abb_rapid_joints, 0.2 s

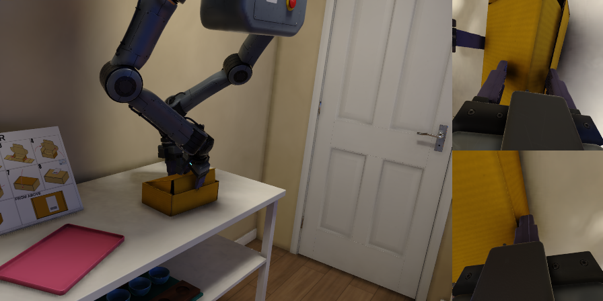R joints 30 4 -63 42 -56 -44 11, 353 -57 71, -18 0 -98, 98 1 -18, 0. L joints 21 22 -114 87 35 -42 -10, 207 -20 114, 47 -38 -80, -86 0 -50, 63. Torso joints 764. Base. Camera -756 1009 610, 60 -75 -26, -76 -64 9
T_ROB_R: MoveAbsJ [30.2,3.8,-62.7,41.8,-56.4,-44.0,10.9], vmax, fine, tool0;
T_ROB_R: g_MoveTo 0.0;
T_ROB_L: MoveAbsJ [20.7,22.2,-114.2,86.7,35.0,-41.9,-9.9], vmax, fine, tool0;
T_ROB_L: g_MoveTo 63.1;
Set_torso [764.1];
Set_base [0.0,0.0,0.0];

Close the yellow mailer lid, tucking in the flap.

T_ROB_R: MoveAbsJ [30.1,3.8,-62.6,41.8,-56.6,-44.0,11.0], vmax, fine, tool0;
T_ROB_L: MoveAbsJ [20.5,24.5,-107.2,88.8,18.6,-42.3,-1.1], vmax, fine, tool0;
T_ROB_L: g_MoveTo 62.9;
Set_base [0.0,-0.1,0.0];
